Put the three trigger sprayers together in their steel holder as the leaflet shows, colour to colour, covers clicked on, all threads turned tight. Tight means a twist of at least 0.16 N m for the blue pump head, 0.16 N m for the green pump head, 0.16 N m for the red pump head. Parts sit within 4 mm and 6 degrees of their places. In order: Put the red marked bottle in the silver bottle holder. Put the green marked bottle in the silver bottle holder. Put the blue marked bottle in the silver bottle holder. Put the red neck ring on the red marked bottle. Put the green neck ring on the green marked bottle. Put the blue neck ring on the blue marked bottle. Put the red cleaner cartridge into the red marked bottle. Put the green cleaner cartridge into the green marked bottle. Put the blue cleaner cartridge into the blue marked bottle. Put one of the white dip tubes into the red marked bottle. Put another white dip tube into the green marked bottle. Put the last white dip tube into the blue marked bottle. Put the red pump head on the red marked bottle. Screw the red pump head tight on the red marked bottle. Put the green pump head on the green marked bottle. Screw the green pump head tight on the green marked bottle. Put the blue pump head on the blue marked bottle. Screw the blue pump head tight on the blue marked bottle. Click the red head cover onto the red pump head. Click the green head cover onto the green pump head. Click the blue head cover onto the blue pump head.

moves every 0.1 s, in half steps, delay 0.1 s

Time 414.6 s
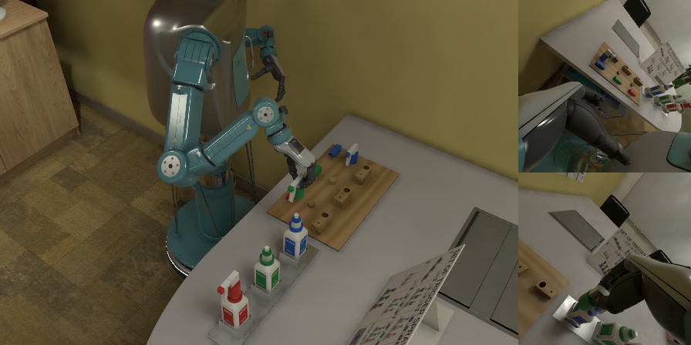C544 R520749504500600501582500442010t515533624i521557626m504558625e440739506 L499774650454522414423442526096t515512623i521394624m504394625e430751706

R451480409
R452488407
R450498406
R450508406498500502500
R452516407
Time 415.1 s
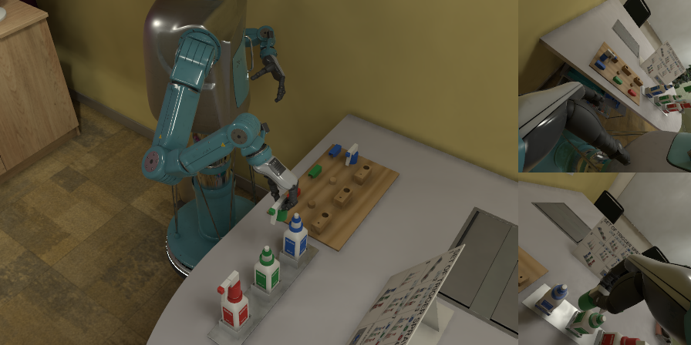C544 R507746480501600501582500442010t515533624i521557626m504558625e430738508 L499774650454522414423442526096t515512623i521394624m504394625e430751706

R454526413
R469538443
R485546473
R496534491
R500518500
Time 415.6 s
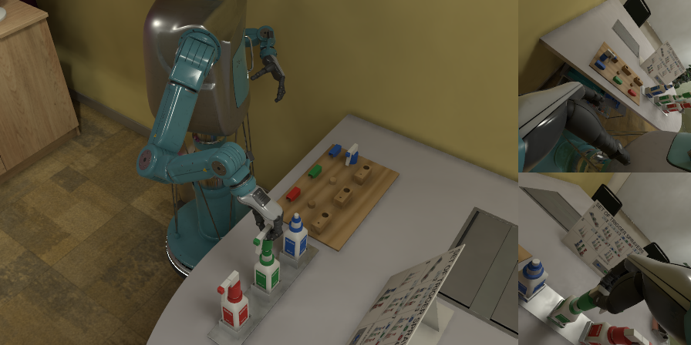C544 R498755464500600500582500442010t515533624i521557626m504558625e425740511 L499774650454522414423442526096t515512623i521394624m504394625e430751706

Rt502510497m500496498
hold
R500500500
hold
hold
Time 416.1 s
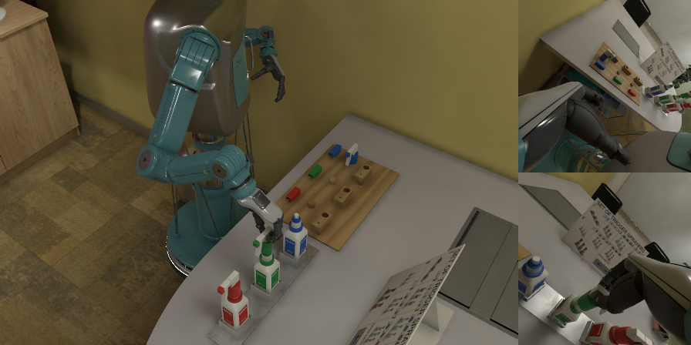C544 R498756464500600500582500442010t516533624i521557626m504558625e425740512 L499774650454522414423442526096t515512623i521394624m504394625e430751706

R500502498499500496500
R500506498497498493500
R500512500
R500518500
R500518500
R500514500
